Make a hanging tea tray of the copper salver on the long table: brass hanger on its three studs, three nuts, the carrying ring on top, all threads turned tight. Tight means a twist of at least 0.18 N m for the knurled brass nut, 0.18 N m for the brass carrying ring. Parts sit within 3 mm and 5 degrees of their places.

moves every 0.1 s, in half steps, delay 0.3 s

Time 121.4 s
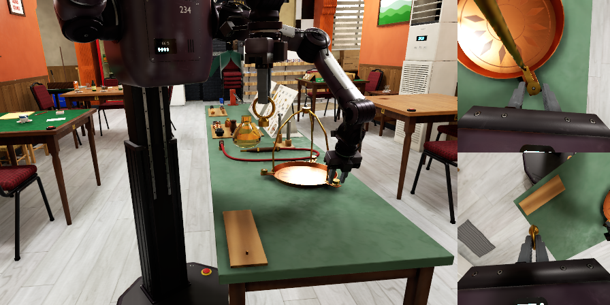C518 R519528421500600500542500591006e447436409 L594615511493593537598500518032e571497530

L494498499500390500500
L497498500500390500500
R496498501 L496498501500390500500
L497496500500398500468
L497496500500440500500
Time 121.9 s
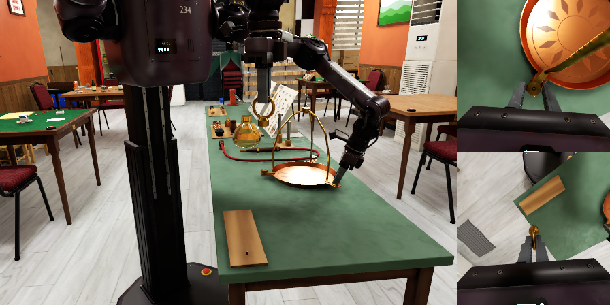C518 R519527421500600500541500591006e446435409 L594615511463593507521500598032e568504534

L497496500499492498500
L496498498499550498500
L494500502502592499500
L497498502502610499500e511496420
L497498502500614500500
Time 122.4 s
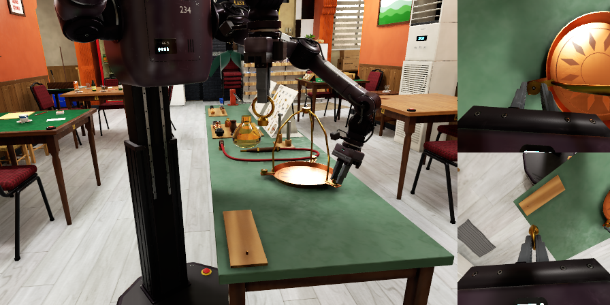C518 R519527421500600500542500591006e446436409 L594615511463593495489501599025e567504541

L497498502499614498500
L498498501499614498500
L498498501500614500500
L498498501500614500500
L498498501500612500500
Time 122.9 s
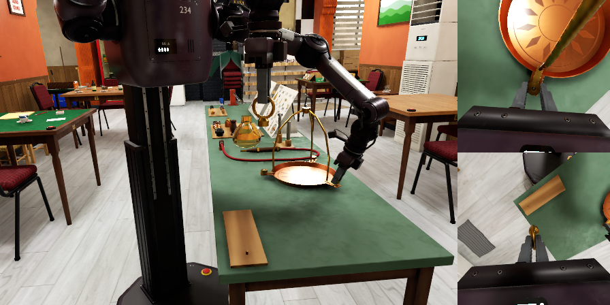C518 R519527421500600500541500591006e446436409 L594615511475593528575500566023e570501529

L498498501500612500500
L500498500500614500500
L497498500500606500510
L497498500502562499509
L496498501502508499500e503494490
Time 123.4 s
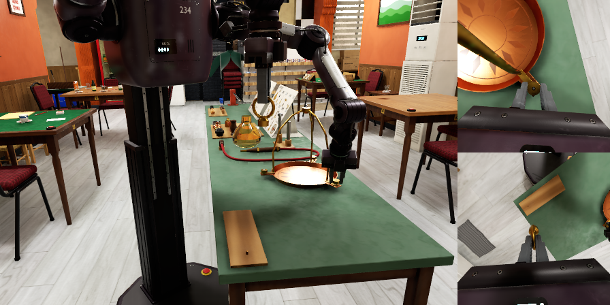C518 R519527421500600500541500591006e446436409 L594615511513593535594500465023e571495533

L497498502501452502500
L496498501501408502500
L496498501500392500500
L496498501499390498500
L496496501499388498500
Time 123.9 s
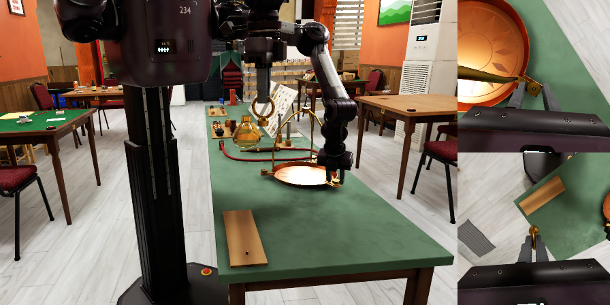C518 R519527421500600500542500591006e446436409 L594615511517593533589500454032e572492535

L496496501500388500500
L496498501500390500500
L494498499500390500500
L494498499500390500500
L497498500500390500500
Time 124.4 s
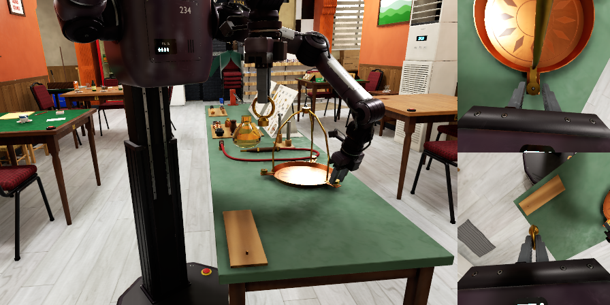C518 R519527421500600500541500591006e446436409 L594615511479593531582500557032e570500529

L496498501500388500500
L497496500500396500468
L497496500499440498500
L497496500499494498500
L496498498500550500500
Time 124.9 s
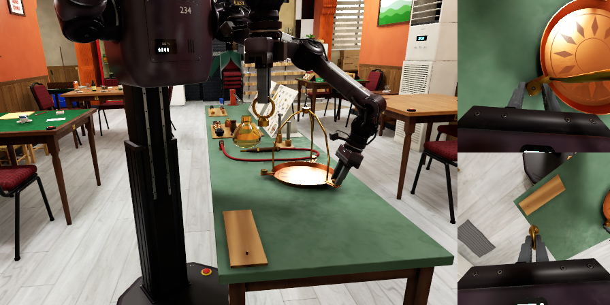C518 R519527421500600500541500591006e446436409 L594615511463593493480500598032e567503543

L496498498500592500500
L496498501502608499500
L497498502499612498500
L497498502499614498500e509484460
L498498504500614500500
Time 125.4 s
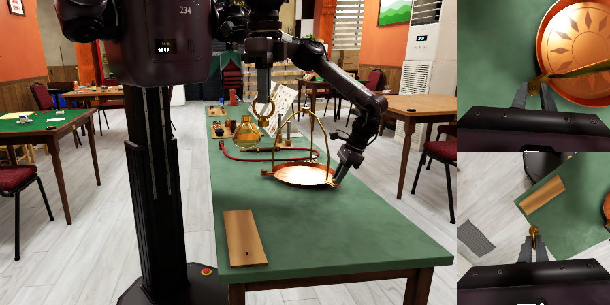C518 R519528420500600500542500591006e446436409 L594615511463593508520500598023e568504536

L500498503500612500500
L500498503500612500500
L498498501500610500500
L498498501500610500500
L498498501500610500500
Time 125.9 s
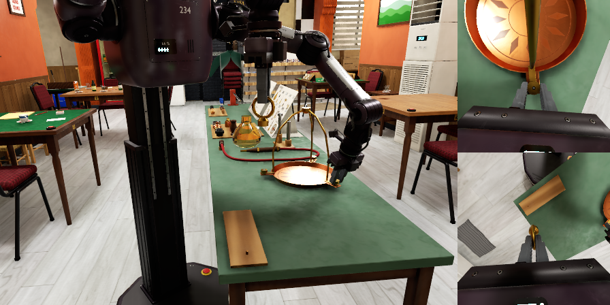C518 R519527421500600500542500591006e446436409 L594615511490593536596500528023e570499529

L498498501500602500500e502476532
L497498500500562500500
hold
L496498501500502500500
hold
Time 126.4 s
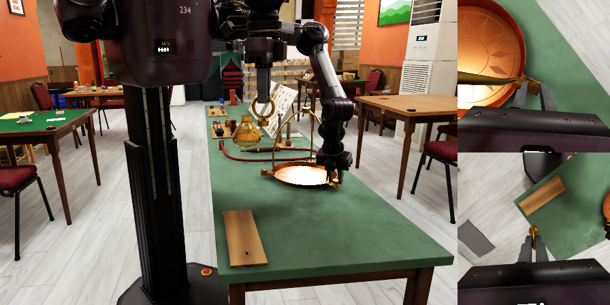C518 R519527421500600500541500591006e447436409 L595615511525593528575499434023e571492537

L496498501500500500510
L496498501500496500509
L496498501500486500500
L498498501500448500500
L498498501500408500500
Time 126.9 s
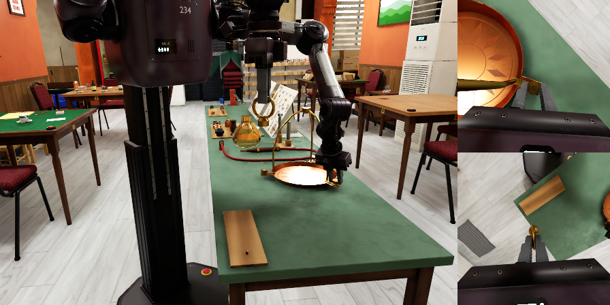C518 R519527421500600500541500591006e447436409 L595615511526593527573499431023e571491538

L496498501500392500500
L496498501500388500500
L496498501500388500500
L496496501500390500500
L496496501500390500500
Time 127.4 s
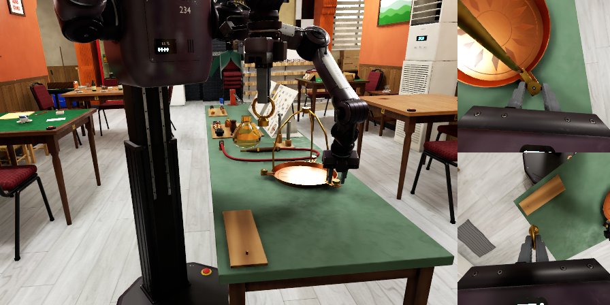C518 R519527421500600500542500591006e447436409 L594615511498593537600500507032e571497531

L494498499500390500500
L494498499500390500500
L496498501500390500500
L496498501500388500500
L497496500499398498468
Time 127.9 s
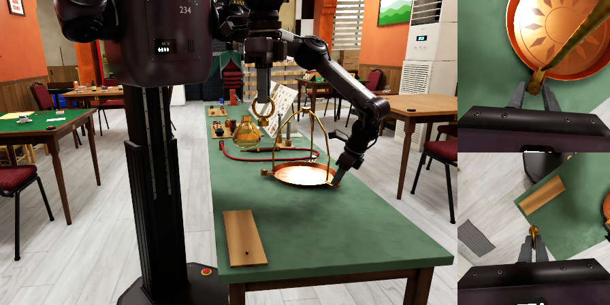C518 R519527421500600500541500591006e446436409 L594615511468593519551500586032e569503530

L497496500499440498500
L497496500500492500500
L496498498500550500500
L496498498500592500500e513502416
L496498501502610499500
